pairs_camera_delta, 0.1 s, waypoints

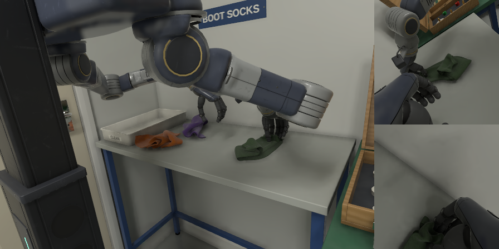R 333 49 976, 11 95 29, 67 -29 69, 20, tips 15 27 124, 21 60 126, 4 63 125, -13 63 121, -28 62 109. L 95 -24 975, 11 95 29, -90 -3 43, 44, tips 15 -17 125, 21 -76 126, 4 -77 126, -12 -77 122, -27 -79 109. Base. Camera 384, -11 -95 -29

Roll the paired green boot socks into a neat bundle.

R: position x=-1 y=+3 z=-1 rotation rx=-0.2 ry=-0.3 rz=-0.4 grip=-6 thumb thumb_x=+0 thumb_y=+3 thumb_z=+0 index index_x=+0 index_y=-4 index_z=-1 middle middle_x=+0 middle_y=-3 middle_z=+0 ring ring_x=+0 ring_y=-3 ring_z=+0 little little_x=+1 little_y=-3 little_z=+0 | L: position x=+0 y=+0 z=+0 rotation rx=+0.0 ry=-0.4 rz=+0.1 grip=+1 thumb thumb_x=+0 thumb_y=+0 thumb_z=+0 index index_x=+0 index_y=-1 index_z=+0 middle middle_x=+0 middle_y=+0 middle_z=+0 ring ring_x=+0 ring_y=+1 ring_z=+0 little little_x=+0 little_y=+2 little_z=+0 | base forward=+0 left=+0 turn_left=+0.0
